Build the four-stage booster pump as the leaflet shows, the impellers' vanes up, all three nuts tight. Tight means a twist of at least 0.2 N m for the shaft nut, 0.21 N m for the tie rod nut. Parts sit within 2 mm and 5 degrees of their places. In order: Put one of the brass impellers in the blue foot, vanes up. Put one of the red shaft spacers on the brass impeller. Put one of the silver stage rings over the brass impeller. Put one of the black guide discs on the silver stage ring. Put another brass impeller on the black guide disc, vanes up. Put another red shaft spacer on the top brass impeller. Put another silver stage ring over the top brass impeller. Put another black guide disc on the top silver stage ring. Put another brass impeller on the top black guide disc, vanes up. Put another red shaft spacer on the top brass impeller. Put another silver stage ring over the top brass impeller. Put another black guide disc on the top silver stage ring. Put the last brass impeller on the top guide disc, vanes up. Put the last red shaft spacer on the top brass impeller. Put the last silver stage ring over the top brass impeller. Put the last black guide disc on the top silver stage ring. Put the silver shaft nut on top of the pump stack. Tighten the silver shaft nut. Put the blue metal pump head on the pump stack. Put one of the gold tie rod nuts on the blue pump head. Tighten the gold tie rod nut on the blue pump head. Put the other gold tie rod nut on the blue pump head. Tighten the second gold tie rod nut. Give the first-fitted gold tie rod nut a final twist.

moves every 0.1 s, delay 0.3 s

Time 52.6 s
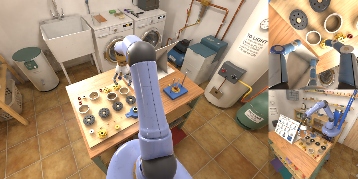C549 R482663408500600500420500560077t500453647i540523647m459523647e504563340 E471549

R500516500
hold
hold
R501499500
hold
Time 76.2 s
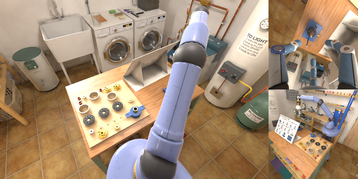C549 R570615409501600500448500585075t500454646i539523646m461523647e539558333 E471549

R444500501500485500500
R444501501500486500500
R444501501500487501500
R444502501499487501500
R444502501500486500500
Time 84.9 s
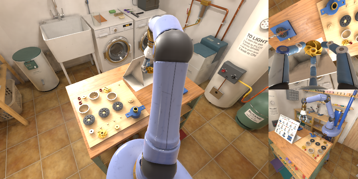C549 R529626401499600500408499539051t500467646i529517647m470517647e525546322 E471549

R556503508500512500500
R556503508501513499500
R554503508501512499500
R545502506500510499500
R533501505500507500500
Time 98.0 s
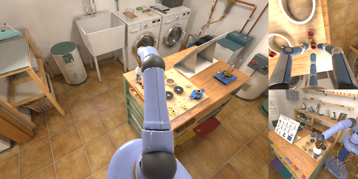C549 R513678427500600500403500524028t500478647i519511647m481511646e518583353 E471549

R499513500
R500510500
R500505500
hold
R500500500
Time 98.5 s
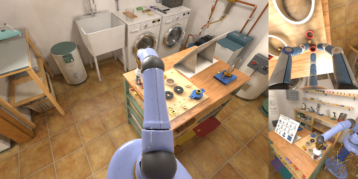C549 R512683427500600500403500524028t500478647i519511647m481511646e517585354 E471549

hold
Rt500503500i498499500m502499500
Rt500505500i496498500m504498500
Rt500505500i496497500
Rt500505500i495497500m504498500
Rt500505500i495497500m504498500
Rt500501500i499500500m504498500
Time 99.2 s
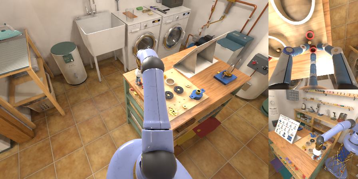C549 R512683428500600500403500524022t500481647i516510647m483510646e517586354 E471549

Rt500503498i496497497m504498498
Rt500506497i491495495m508495496
Ri492495496m506496496
Rt500505498i494497497m505497497
R500499500
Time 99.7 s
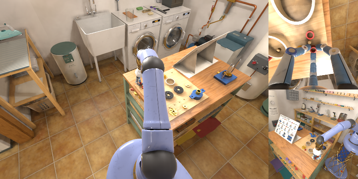C549 R512683428500600500403500524017t500484647i514508647m486508647e517586354 E471549

R500494500
R500487500i494496497
R501478499
R503470498500501500500
R513462496500505500500
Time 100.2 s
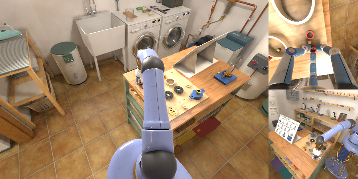C549 R512682428500600500403500524016t500484647i514508647m486508646e517584353 E471549

R524458493499510500500
R535461490499514500500
R542465488499516500500t500506497i493495496m507497497
R545468487499517500500i492495496
R546468487500517500500m508496496
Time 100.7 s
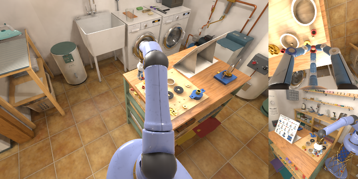C549 R519664426500600500406500534016t500484647i514508647m486508646e521573348 E471549

R545469486500517500500
R545469487499517500500
R545469487499518500500
R545469487499518500500
R545469487500517500500
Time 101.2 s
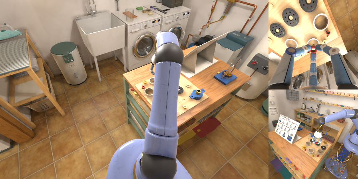C549 R543647419500600501421500561016t500485646i514508646m486508646e530563340 E471549

R543470488500516500500
R536475489499514500500
R527481492499510500500
R514490496500505499500
R505497499500502499500
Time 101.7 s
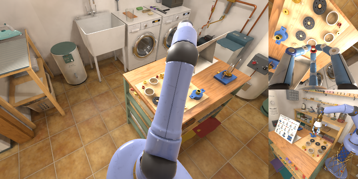C549 R566631412500600501443499582016t500485646i514508646m486508646e538560335 E471549

hold
hold
hold
B497497500
B492491500
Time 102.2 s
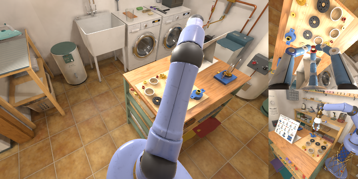C549 R571628410500600500449500586016t500485646i514508646m486508646e539560335 E471549

B485485500
B480480500
B476475500
B472471500
B470469500
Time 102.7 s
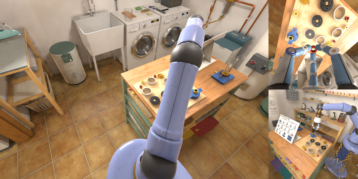C549 R571628410500600500449500586016t500485646i514508646m486508646e539560335 E471549

B469468500
B470469500
B471471499
B475474499
B479478500
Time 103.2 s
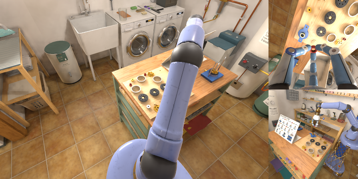C549 R571628410500600500449500586016t500485646i514508646m486508646e539560335 E471549

B485484500
B491491500
B497496500
B500495500
B501488500
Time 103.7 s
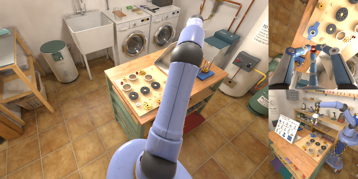C549 R571628410500600500449500586016t500485646i514508646m486508646e539561335 E471549

R501500500 B501480500
B501474500
B502468500
B502462500
B502456500
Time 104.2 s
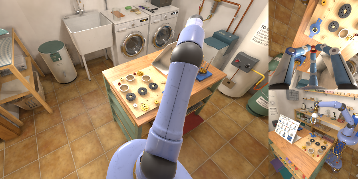C549 R571628410500600500449500586016t500485646i514508646m486508646e539560335 E471549

B503452500
B503448500
B503446500
B503445500
B503444500
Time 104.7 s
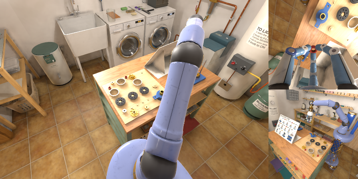C549 R571628410500600500449500586016t500485646i514508646m486508646e539560335 E471549

B503444500
B503446500
B502449500
B502453500
B502458500
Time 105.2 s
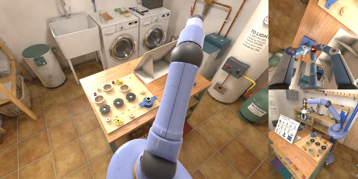C549 R571628410500600500449500586016t500485646i514508646m486508646e539560335 E471549

B502463500
B502468500
B501475500
B501482500
Ri491495496m507497497 B501490500
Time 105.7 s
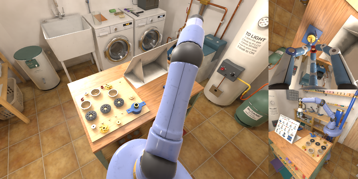C549 R571628410500600500449500586016t500485646i514508646m486508646e538560334 E471549

hold
hold
hold
hold
R501511504
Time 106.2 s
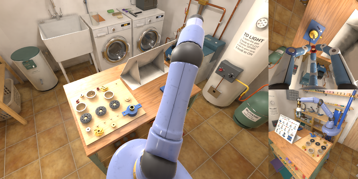C549 R571628410500600500449500586016t500485646i514508647m486508646e539560335 E471549

R502522507500500501500
R502530507
R502532505
R500533501
R500531500501500500500
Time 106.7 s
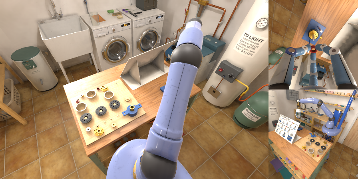C549 R571635412499600500449500586016t500485646i514508647m486508646e540564338 E471549

R500526500
R500519500
R500514500
R500512500
R500508500
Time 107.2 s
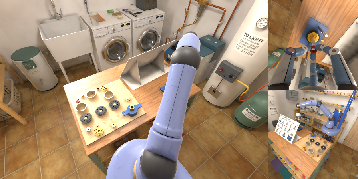C549 R571650413499600500449499586016t500485646i514508647m486508646e541567340 E471549

R500503500
hold
hold
R500504500
R500507500
R500509500
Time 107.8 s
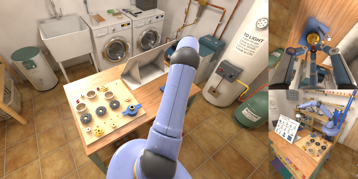C549 R571654413499600501449499586016t500485646i514508647m486508646e541568340 E471549

R500510500
R500514499
R500520500
R500524500
R500525500
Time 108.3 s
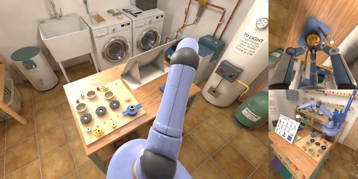C549 R571658413499600500449499586016t500485646i514508647m486508646e542569342 E471549

R500519500t501505498i490495495
R500512500
R500505500
hold
hold
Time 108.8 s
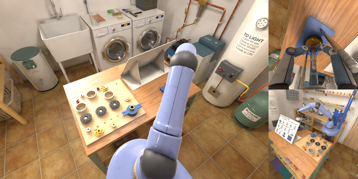C549 R571669413499600500449499586016t500485646i514508647m486508646e543574344 E471549

hold
Rt500503499i495497498m503498499
Rt500501500i499500500m501500500
R500500500t500499500i501501500m499501500
Rt500498500i501501500
Rt500498499i502501499m498501499
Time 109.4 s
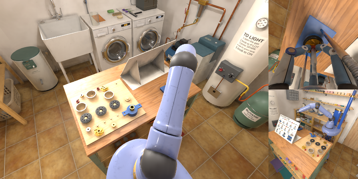C549 R571670413499600500449499586016t500484647i514508647m486508646e543574344 E471549

Rt500497500i502501500m498501500
Ri502501500
Rt500498500i502501500
R500492500
R500480500t500499500m499501500
R500465499
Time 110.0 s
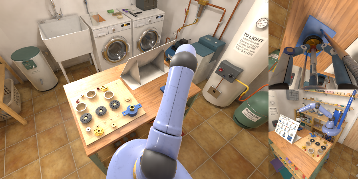C549 R571670413499600501449499586023t500480647i517510647m483510646e543574344 E471549

R500453499
R500446499
R500445500
R492450499499501501500
R478458497499502501500
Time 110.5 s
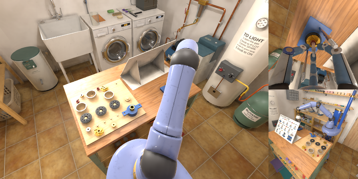C549 R571654413499600501449499586026t500479646i518510647m482511646e541567340 E471549

R463472495500503500500
R452488493500504500500
R447498492499504500500
R445502493499504500500
R445502493499505500500
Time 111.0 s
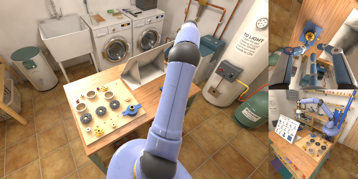C549 R561633411499600501452499588026t500479646i518510647m482511646e533557334 E471549

R445502492499505500500
R445502492500504501500
R445502492500504501500
R446502492499505500500
R446502493499505500500
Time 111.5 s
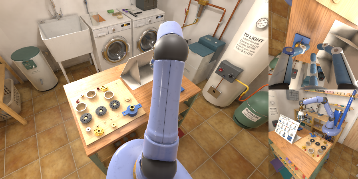C549 R532634407500600501460499591026t500479646i518510647m482511646e520550328 E471549

R445502493499505500500
R445502492500504500500
R445502492500504501500
R446502492500505501500
R446502492499505500500
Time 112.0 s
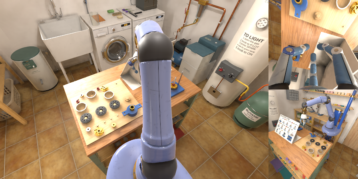C549 R503635404500600500468500595026t500479646i518510647m482511646e509549326 E471549

R445502492499504500500
R445502493500504501500
R446502492500504501500
R452501493500504500500
R462501494500503500500
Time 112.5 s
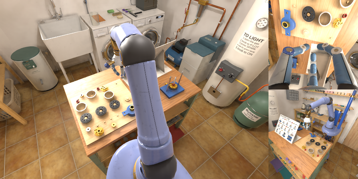C549 R475636400500600500475500597026t500479646i518510647m482511646e497551326 E471549

R476501497500502501500
R490501498
hold
R500499500
hold
